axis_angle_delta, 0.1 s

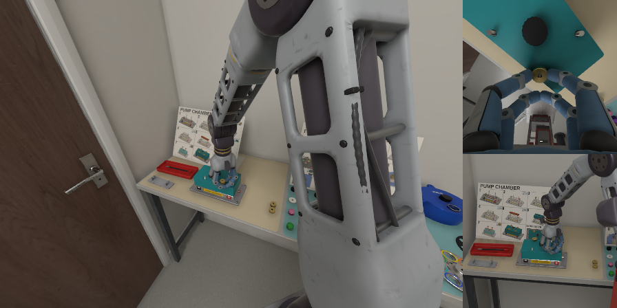R 748 45 98, 0 0 -100, 7 -100 0, 19, tips 18 -17 146, 18 18 146, -18 6 142, -18 -5 142. Base. Head -18 33. Camera 297 162 541, 80 -26 -54, -31 -95 0

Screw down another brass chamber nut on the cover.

position: 0.2 0.8 0.1; rotation: 0.00 0.00 -1.00 28.5; gripper: 0.4; thumb: 0.0 1.8 -0.7; index: 0.0 -2.3 -1.0; middle: 0.0 -1.1 -0.6; ring: 0.0 1.1 -0.6
base: 0.0 0.0 0.0
head: 0.1 0.0
